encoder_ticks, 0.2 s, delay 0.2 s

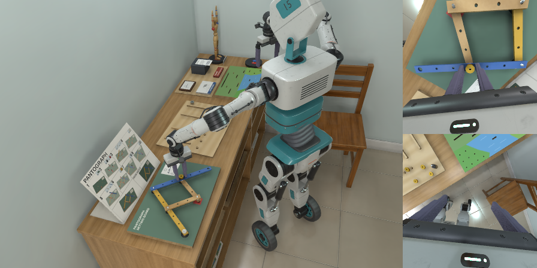R joints 109 37 -89 105 -72 98 -111, 417 -143 331, 0 0 -100, 0 -100 0, 128. L joints 56 116 -99 100 -79 49 153, 155 631 68, 0 0 -100, 9 100 0, 33. Torso joints 392. Base. Camera -918 1071 1344, 66 -36 -66, -53 -84 -8
3288,2473,1039,3243,1229,3166,787,128,2683,3370,925,3182,1147,2604,3792,33,392,0,0,2048

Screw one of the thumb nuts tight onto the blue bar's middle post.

3288,2473,1039,3243,1229,3166,787,128,2662,3369,936,3182,1155,2595,3940,19,392,0,0,2048
